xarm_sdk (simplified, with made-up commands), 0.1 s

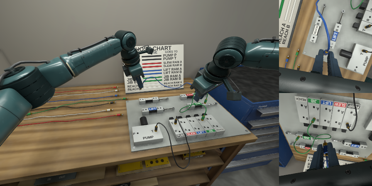R 502 -234 1066, 37 -4 -93, -44 87 -22, 11. L 602 -3 1065, 20 -25 -95, -96 -26 -13, 11. Base. Head 0 34. Camera 118 0 1348, 83 0 -56, 0 -100 0
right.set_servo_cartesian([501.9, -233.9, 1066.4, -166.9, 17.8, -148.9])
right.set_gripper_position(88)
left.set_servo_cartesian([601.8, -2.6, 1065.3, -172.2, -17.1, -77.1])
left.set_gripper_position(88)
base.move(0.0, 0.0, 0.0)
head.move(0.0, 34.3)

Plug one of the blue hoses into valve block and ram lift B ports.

right.set_servo_cartesian([498.4, -241.8, 1052.5, -170.2, 24.2, -154.9])
right.set_gripper_position(3)
left.set_servo_cartesian([600.0, -32.6, 1050.7, -174.1, -23.9, -73.7])
left.set_gripper_position(3)
base.move(-0.2, 0.2, 0.0)
